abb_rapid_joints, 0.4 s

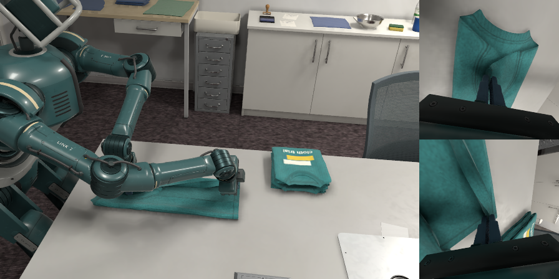R joints 71 20 -75 52 -80 56 -154, 644 -53 758, 22 60 -77, 1 79 62, 3. L joints 96 -23 -112 76 -77 88 -86, 324 -116 759, 2 34 -94, 2 94 34, 5. Torso joints 268. Base. Camera 609 -1132 1559, -4 86 -51, 100 7 3
T_ROB_R: MoveAbsJ [70.8,19.8,-75.4,52.4,-80.1,55.8,-154.4], vmax, fine, tool0;
T_ROB_R: g_MoveTo 3.3;
T_ROB_L: MoveAbsJ [95.8,-22.7,-112.1,76.3,-77.4,88.0,-85.8], vmax, fine, tool0;
T_ROB_L: g_MoveTo 5.0;
Set_torso [268.4];
Set_base [0.0,0.0,0.0];

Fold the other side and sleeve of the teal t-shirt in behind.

T_ROB_R: MoveAbsJ [70.7,19.6,-75.3,52.0,-80.1,55.7,-154.7], vmax, fine, tool0;
T_ROB_R: g_MoveTo 2.7;
T_ROB_L: g_MoveTo 6.9;
